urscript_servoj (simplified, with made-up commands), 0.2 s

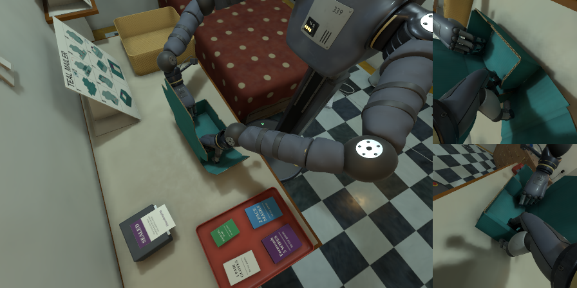R joints 56 42 -74 81 101 -60 -67, 520 -161 832, 0 0 -100, -3 100 0, 11, tips 16 40 122, 21 66 125, 3 66 125, -13 65 121, -27 64 110. L joints 77 28 -111 89 68 -33 -27, 551 58 816, 37 20 -91, 0 98 21, 19, tips 17 -21 107, 18 -66 107, 6 -43 69, -10 -40 60, -21 -40 54. Torso joints 735. Camera 714 338 1513, -27 -39 -88, -85 52 3
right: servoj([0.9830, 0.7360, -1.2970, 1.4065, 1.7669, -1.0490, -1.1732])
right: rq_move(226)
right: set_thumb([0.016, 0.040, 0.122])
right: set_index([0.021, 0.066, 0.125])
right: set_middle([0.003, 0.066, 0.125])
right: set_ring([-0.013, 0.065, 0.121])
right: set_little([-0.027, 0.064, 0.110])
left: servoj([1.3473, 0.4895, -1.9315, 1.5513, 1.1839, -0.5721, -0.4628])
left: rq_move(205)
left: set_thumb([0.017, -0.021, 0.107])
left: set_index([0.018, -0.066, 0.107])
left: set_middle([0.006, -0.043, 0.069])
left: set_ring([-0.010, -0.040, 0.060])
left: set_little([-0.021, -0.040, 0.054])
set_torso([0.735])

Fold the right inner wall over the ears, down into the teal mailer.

right: servoj([0.9817, 0.7355, -1.2967, 1.4056, 1.7668, -1.0468, -1.1733])
right: rq_move(255)
right: set_thumb([0.019, 0.066, 0.108])
right: set_index([0.020, 0.046, 0.118])
right: set_middle([0.004, 0.056, 0.121])
right: set_ring([-0.012, 0.060, 0.120])
left: servoj([1.3468, 0.4900, -1.9311, 1.5512, 1.1839, -0.5709, -0.4636])
left: rq_move(206)
left: set_thumb([0.017, -0.024, 0.107])
left: set_index([0.017, -0.070, 0.108])
left: set_middle([0.006, -0.043, 0.074])
left: set_ring([-0.010, -0.040, 0.062])
left: set_little([-0.022, -0.041, 0.057])
